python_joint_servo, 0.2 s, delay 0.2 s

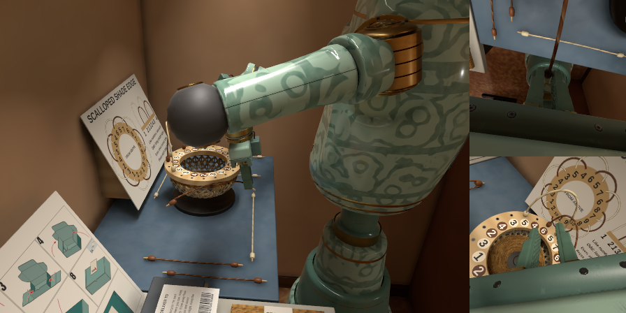R joints 43 33 -63 117 39 -65 13, 480 -23 251, 63 51 -58, 77 -35 54, 24. L joints 79 40 -104 124 106 -90 125, 282 129 185, -20 -6 -98, 23 -97 1, 12. Torso joints 449. Base. Camera 92 882 651, 26 -85 -46, -95 -30 3
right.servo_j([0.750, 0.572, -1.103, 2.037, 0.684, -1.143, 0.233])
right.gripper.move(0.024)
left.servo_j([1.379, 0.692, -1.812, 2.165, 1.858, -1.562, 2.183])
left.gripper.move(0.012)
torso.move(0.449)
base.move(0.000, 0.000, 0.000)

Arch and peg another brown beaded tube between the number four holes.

right.servo_j([0.736, 0.453, -1.176, 2.140, 0.438, -1.319, 0.218])
left.servo_j([1.591, 0.759, -1.765, 2.218, 2.168, -1.734, 1.939])
left.gripper.move(0.000)
